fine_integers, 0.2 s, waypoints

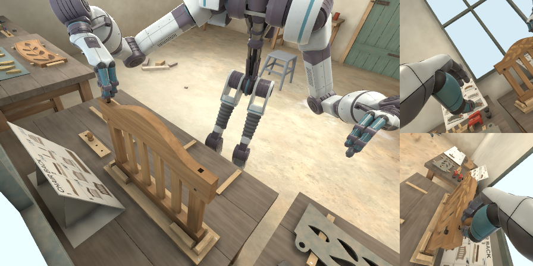R 687 -262 1103, 11 5 -99, 34 94 8, 10, tips 21 42 152, 33 72 154, 8 75 154. L 462 474 1064, 73 -26 -63, -58 24 -77, 51, tips 21 -22 153, 33 -94 154, 9 -94 155. Base. Camera 1083 277 1465, -69 -33 -65, -49 87 7
68659,-26190,110275,5381,29916,1009,1036,2098,4237,15202,3282,7164,15379,814,7461,15394,46211,47384,106395,-13844,20305,-9456,5068,2102,-2247,15315,3334,-9356,15435,932,-9354,15458,0,0,0

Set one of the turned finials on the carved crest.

68652,-26090,109976,5373,29916,1010,35,2120,5230,14913,3205,6745,15251,823,6698,15092,46210,47389,106385,-13845,20305,-9457,5061,2113,-2241,15268,3330,-9351,15437,928,-9350,15432,-4,3,0
